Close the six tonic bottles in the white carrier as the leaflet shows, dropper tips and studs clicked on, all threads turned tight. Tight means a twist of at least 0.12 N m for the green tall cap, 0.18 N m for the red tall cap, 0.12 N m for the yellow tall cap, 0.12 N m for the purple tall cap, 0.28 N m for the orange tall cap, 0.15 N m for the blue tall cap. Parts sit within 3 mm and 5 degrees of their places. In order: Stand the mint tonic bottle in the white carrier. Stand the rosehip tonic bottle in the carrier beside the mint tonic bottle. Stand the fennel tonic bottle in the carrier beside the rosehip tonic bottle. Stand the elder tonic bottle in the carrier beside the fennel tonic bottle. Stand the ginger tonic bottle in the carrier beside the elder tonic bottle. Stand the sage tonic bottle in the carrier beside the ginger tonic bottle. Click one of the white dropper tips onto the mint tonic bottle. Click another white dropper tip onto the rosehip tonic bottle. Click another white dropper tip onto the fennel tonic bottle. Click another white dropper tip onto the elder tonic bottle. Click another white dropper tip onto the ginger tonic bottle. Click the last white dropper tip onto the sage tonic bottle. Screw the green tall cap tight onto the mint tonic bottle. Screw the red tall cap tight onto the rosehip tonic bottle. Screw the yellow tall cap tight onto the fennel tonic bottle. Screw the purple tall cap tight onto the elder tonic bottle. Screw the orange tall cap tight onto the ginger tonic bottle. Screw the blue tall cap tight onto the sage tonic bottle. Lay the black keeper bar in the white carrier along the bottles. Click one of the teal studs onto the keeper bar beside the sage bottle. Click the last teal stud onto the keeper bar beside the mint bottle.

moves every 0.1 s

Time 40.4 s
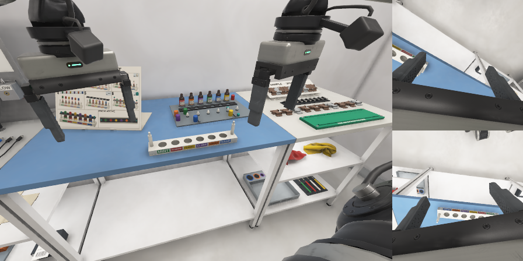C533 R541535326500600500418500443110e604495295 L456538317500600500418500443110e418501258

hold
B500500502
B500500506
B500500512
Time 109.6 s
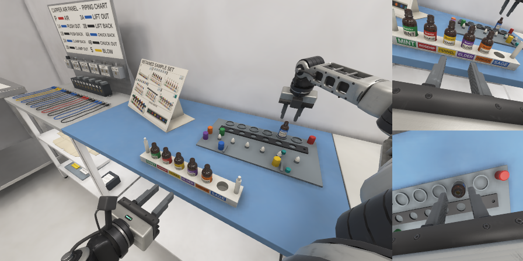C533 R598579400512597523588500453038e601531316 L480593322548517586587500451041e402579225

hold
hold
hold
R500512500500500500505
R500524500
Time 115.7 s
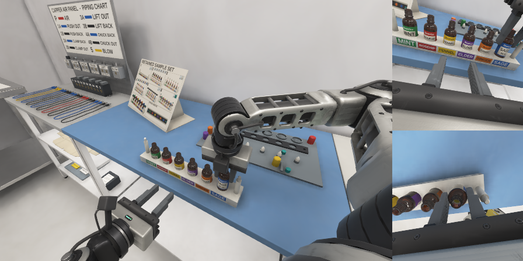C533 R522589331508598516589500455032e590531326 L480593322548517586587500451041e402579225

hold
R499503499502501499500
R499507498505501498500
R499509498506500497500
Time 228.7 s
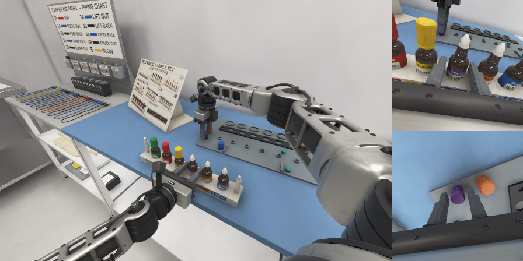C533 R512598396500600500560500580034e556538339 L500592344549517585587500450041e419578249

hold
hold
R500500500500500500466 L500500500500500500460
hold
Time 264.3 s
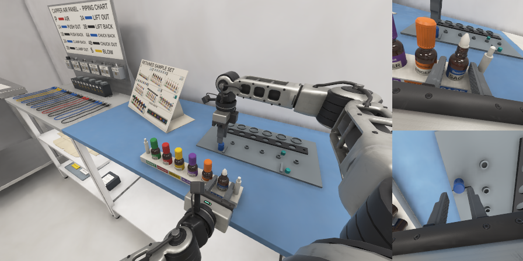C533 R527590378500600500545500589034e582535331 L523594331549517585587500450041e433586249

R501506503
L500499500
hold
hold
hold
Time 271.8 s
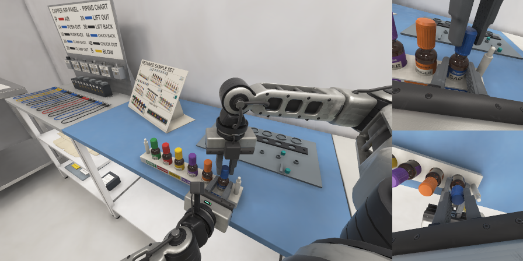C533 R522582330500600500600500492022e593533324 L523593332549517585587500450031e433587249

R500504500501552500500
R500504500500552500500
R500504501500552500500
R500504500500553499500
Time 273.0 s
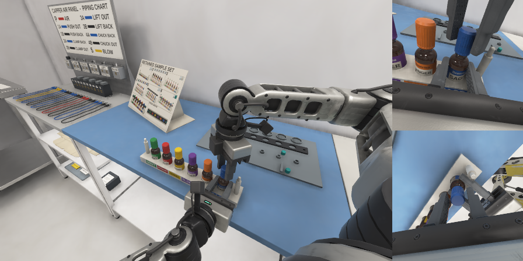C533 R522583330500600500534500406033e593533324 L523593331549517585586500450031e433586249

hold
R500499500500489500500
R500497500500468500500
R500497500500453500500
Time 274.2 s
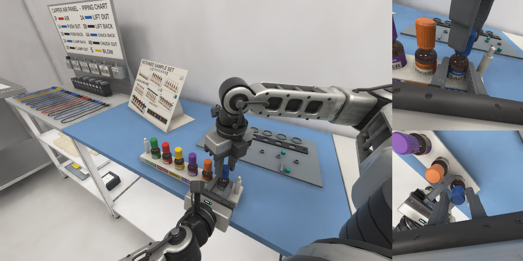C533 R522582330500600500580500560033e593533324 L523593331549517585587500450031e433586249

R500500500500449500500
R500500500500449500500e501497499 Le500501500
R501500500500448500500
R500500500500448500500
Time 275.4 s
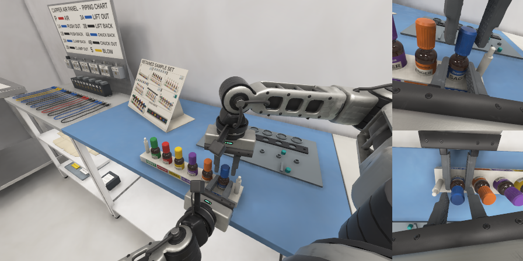C533 R522581330500600500402500518033e593532324 L523592331549517585587500450031e433586249

R500500500500480500500
hold
hold
R500500500500501500492
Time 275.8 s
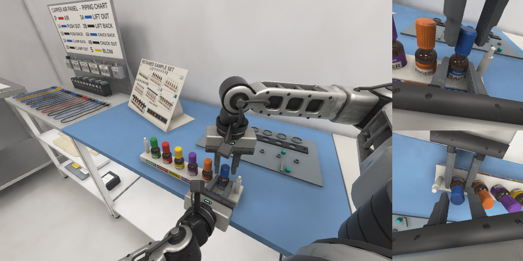C533 R522581330500600500400500509033e593532324 L523592331549517585587500450031e433586249

hold
R500500500500500500492
hold
R500500500500504500492
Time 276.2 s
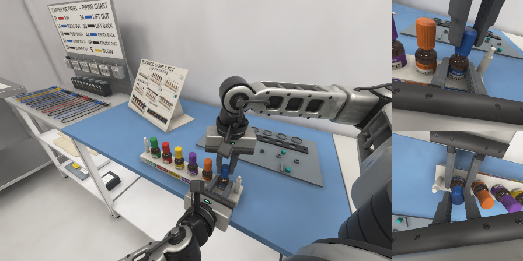C533 R522581330500600500400500509022e593532324 L523592331549517585587500450031e433586249

R500501500500523500500
R500503500500543500500
R500503500500552500500
R500503500500554500500
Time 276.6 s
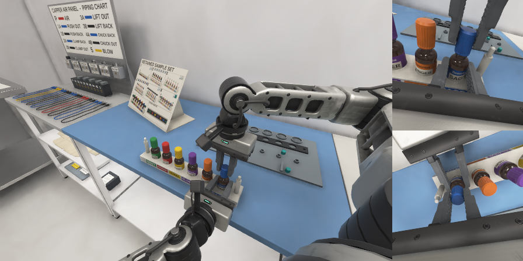C533 R522581330500600500425500566022e593532324 L523593332549517585587500450031e433586249

R500503500500554500500
R500503500500554500500
R500503500500554501500e501498499
R500503500500555501500
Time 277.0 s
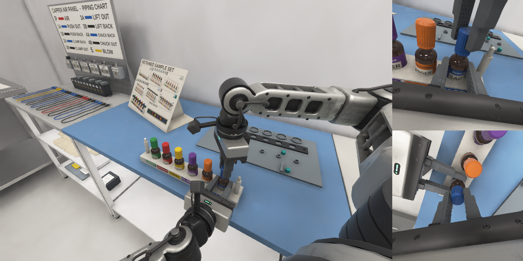C533 R522582330500600500496500600022e593533324 L523593331549517585586500450031e433587249

R500503500500555500500
R500503500500554500500
R500503500500554500500
R500503500500555500500
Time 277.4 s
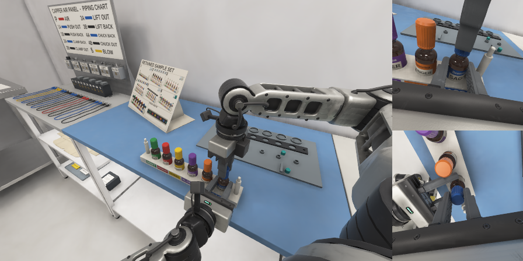C533 R522582330500600500570500572022e593533324 L523593331549517585587500450031e433587249

R500503500501555500500
R500503500501554500500e501497499 Le500500501
R500503500500554500500
R500503500500555500500
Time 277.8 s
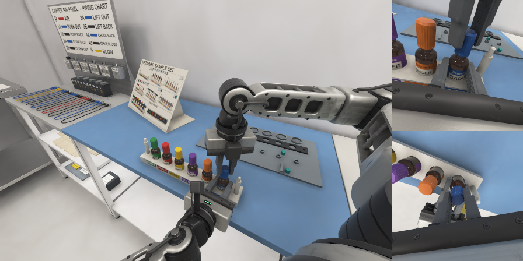C533 R522582330500600499600500499022e593532324 L523593331549517585587500450031e433587249

R500503500501555500500
R500503500501554500500
R500503500500554500500
R500503500500552500500
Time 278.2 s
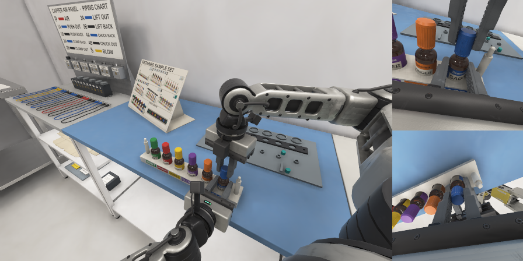C533 R522582330500600500569500427022e593533324 L523593331550517585586500450031e433587248

R500503500500542500500
R500503500500528500500
R500503501500516500500
hold
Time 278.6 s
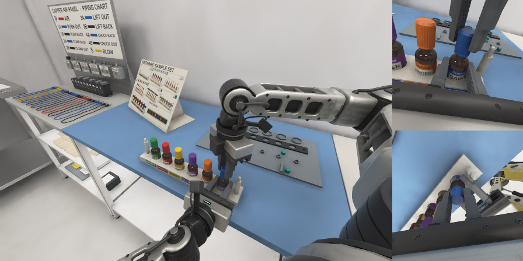C533 R522582330500600500540500408023e593533324 L523593331550517585586500449031e433586249

hold
R500502500500501500522 L500500500500499500510
hold
hold
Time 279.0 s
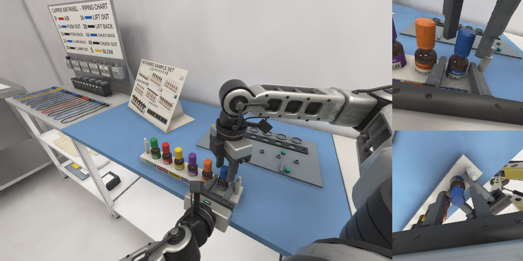C533 R522583330500600500539500408045e593533324 L523593331550517585586500449041e433587249

hold
R500499500 L499501499
R500491500 L495501492
R501483502500499500500 L490501484
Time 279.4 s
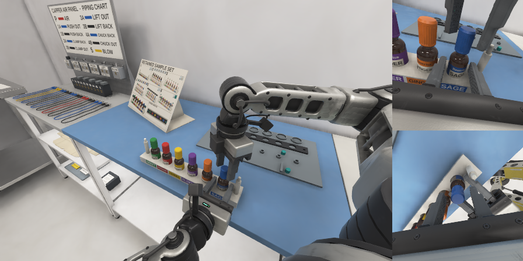C533 R522580330500600500539500408045e593533324 L521593329550517585586500450041e432587248

R508479510500490500500 L487500480
R516481521500480500500 L484500481
R525491532500470500500 L478500487
R530502540500462500500 L472500494
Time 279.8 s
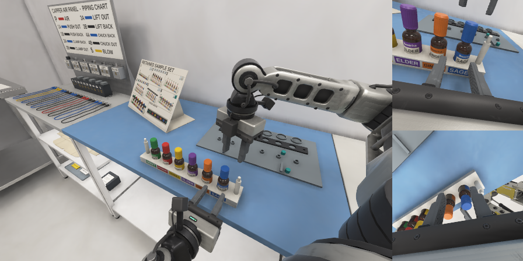C533 R530575340500600499568500427045e597532321 L513593322550517585586500450041e424588241

R533509544500457500500 L467499499
R534511545501455500500 L465499501
R535512545501455499500 L464500501
R534512545501455499500 L464500502
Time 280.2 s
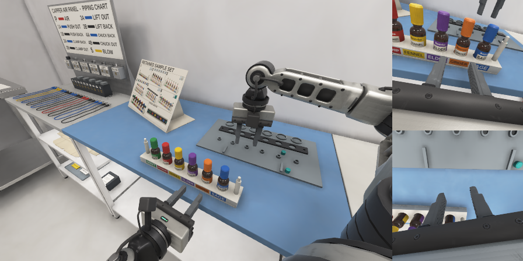C533 R545579360500600499599500484045e601533317 L498593322550517585586500450041e412584235

R534513545501455500500 L464500502
R534513545501455500500 L465500502
R534513546501455500500 L468501502
R533513546501455500500e487500513 L472500502e491495491
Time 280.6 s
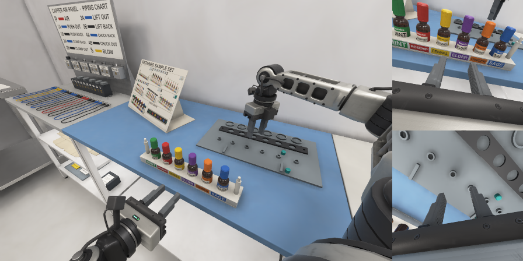C533 R559585379500600499587501549045e599534319 L483593323550517585586500450041e403578229

R532513544501457500500e484499515 L483500501e491496493
R530512541501460500500 Le496497498
R523515530501469499500
R514517520501480499500
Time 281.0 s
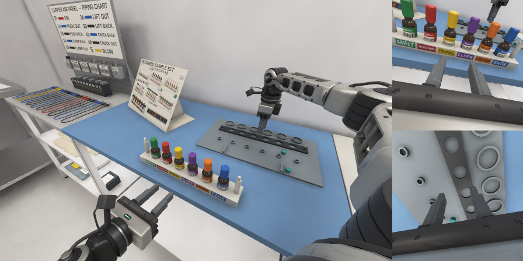C533 R571590394500600499552501586045e592533325 L480593323550517585586500450041e400577227

R506513510501490499500
R501507504
hold
hold
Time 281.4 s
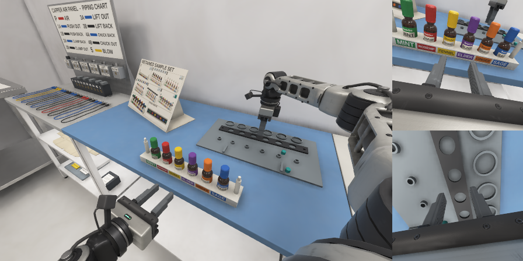C533 R572593396500600500547500588045e590534326 L480593323550517585586500450041e400577227

R500508500500500500507
R501516500
R500519500
R500518500
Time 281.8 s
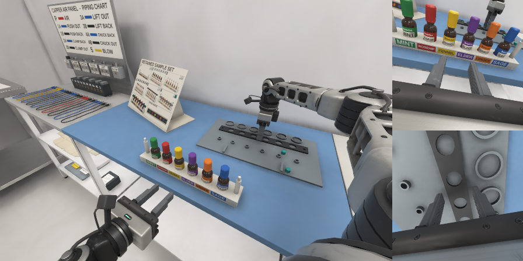C533 R572599396500600500547500588052e589536327 L480593323550517585586500450041e400577227

R500512500
R500506500
hold
hold
R500500500500500500460
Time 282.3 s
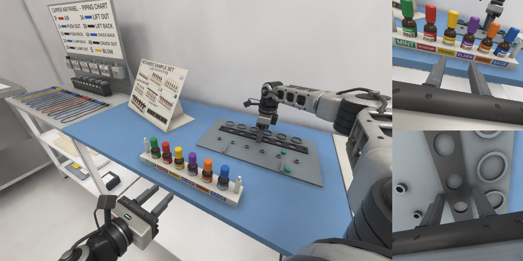C533 R572602396500600500547500588052e589537327 L480593323550517585586500450041e400577227

R500500500500500500460
R500500500500500500460
R500500500500500500490
R500499500500500500490
R500493500500500500490
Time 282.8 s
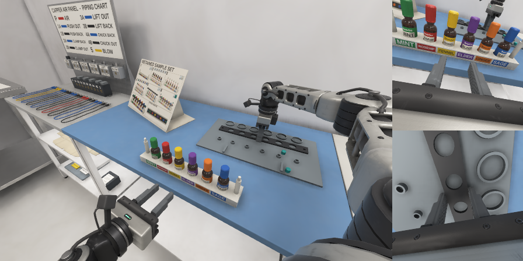C533 R572602396500600500547500588039e589537327 L480593323550517585586500450041e400577227

R500484500
R498472498
R493465495
R479468487500501500500
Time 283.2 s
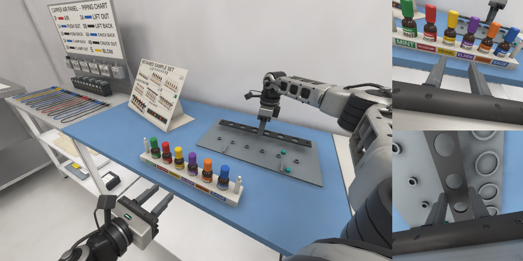C533 R571591395500600500547500588039e590534326 L480593323550517585586500450041e400577227

R464476477
R455483472
R452488470
R450491469499501501500
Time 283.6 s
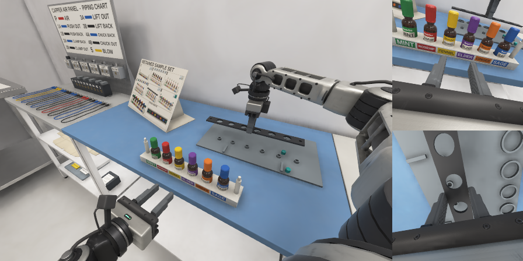C533 R553583384501600500548499588039e593533324 L480593323550517585586500450041e400577227

R450491468
R451491468
R450490469500500500500e485495509
R450491469500501500500e482494512
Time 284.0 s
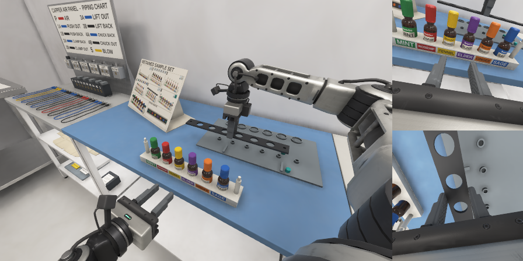C533 R531579370500600500548500587039e588532327 L480593323550517585586500450041e400577227

R451491469e479495513
R451491469e473496515
R451492469e470495515
R453494470500501500500
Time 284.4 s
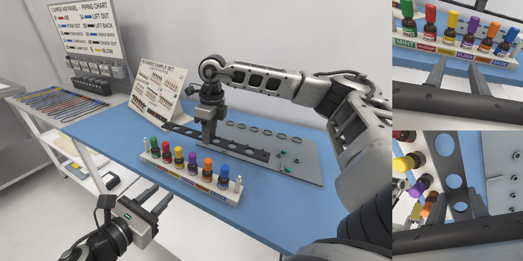C533 R510575356501600500549499587039e577529333 L480592323550517585586500450041e400577227

R456496472
R465500478
R475503484
R487504492 L500500500
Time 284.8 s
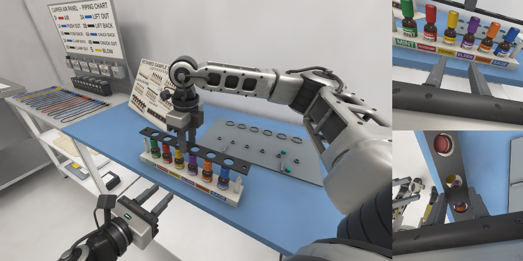C533 R494575346501600500550499587039e565529338 L480592323550517585586500450041e400577227

R496503498
hold
hold
hold
R500501500
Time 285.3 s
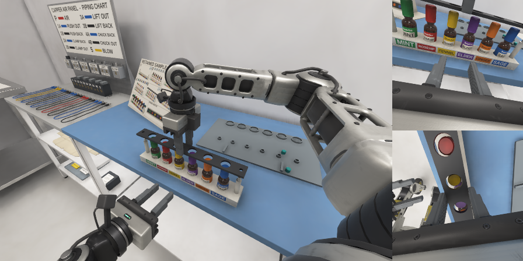C533 R493575346500600500550500587039e564529338 L480592323550517585586500450041e400577227

R500503501
R500506501
R500508500
R500509499
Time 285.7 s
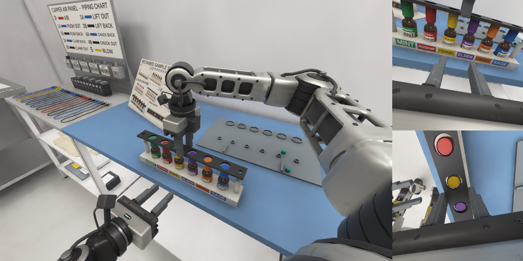C533 R493578346500600500550500587039e564530338 L480592323550517585586500450041e400577227

R500508500
R500508500
R500509500
R500510500
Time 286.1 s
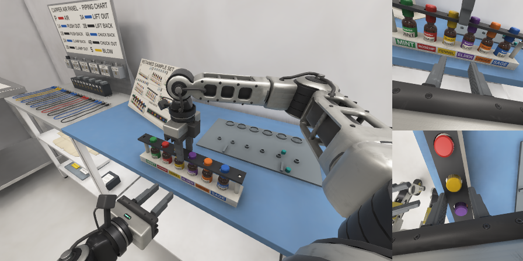C533 R493582346500600500550499587039e565531338 L480592323550517585586500450041e400577227

R500509500
R500505500
hold
R500501500
hold
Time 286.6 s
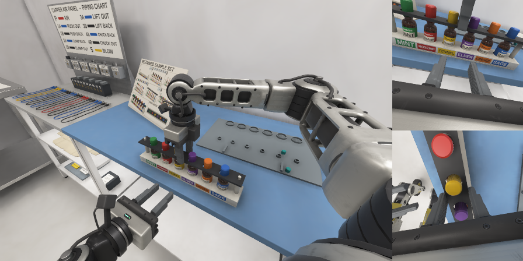C533 R493584346500600500550500587039e565532338 L480592323550517585586500450041e400577227

R500501500500500501510
R500501500500500501509
R500501500500500500500
hold
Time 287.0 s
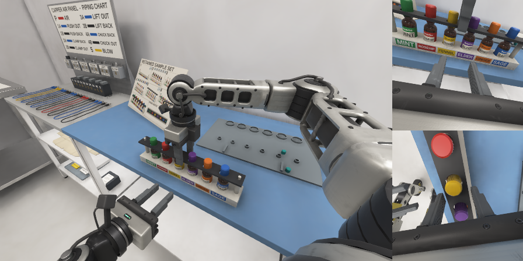C533 R493584346500600500550500587048e565533338 L480592323550517585586500450041e400577227

R500498500
R500487500
R503475500
R514474500500501500500
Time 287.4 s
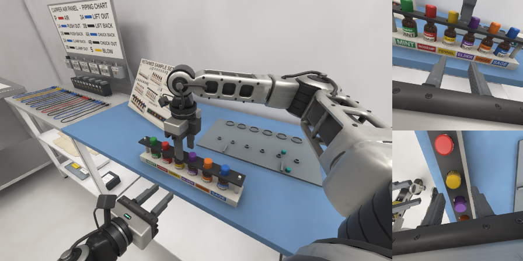C533 R494577346500600500550500586048e565531338 L480592323550517585586500450041e400577227

R529479501500502500500
R544489501500503500500
R555498501500503500500
R559505501499503500500
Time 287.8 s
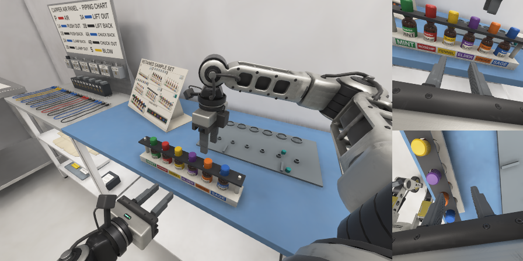C533 R515574347499600500554500584048e581530332 L480592323550517585586500450041e400577227

R559509501499503500500
R559512501500503499500
R558513502500503499500
R558515502500504500500
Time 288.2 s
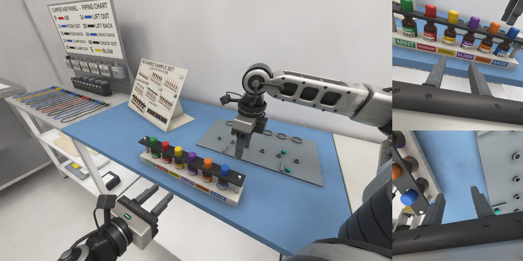C533 R540579347500600500558500582048e602532316 L480592323550517585586500450041e400577227

R558516501500504500500
R557516501500503500500
R557516502500503499500e521503461 Le500500499
R555516502500503499500
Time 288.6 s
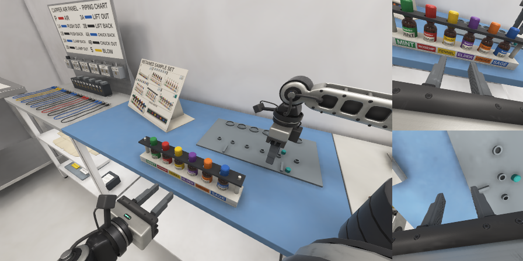C533 R565586348500600500562500578048e614533297 L480592323550517585586500450041e400577227

R550516501500503500500
R538517500500503500500
R524517500
R511512501
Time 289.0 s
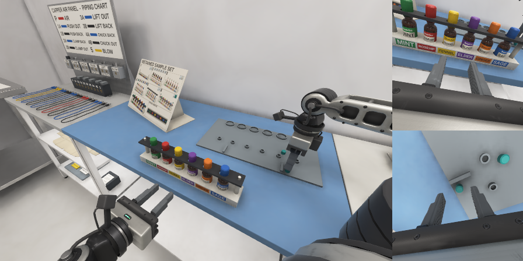C533 R580593348499600500564500576048e618533287 L480593323550517585586500450041e400577227

R503506501
hold
hold
hold
R500506500500500500478
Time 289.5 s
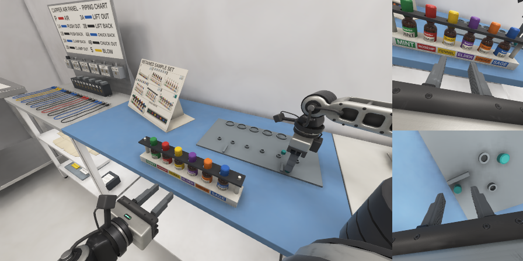C533 R580594348500600500564500577048e618532287 L480593323550517585586500450041e400577227

R500512499
R500514500
R500513500
R500510500
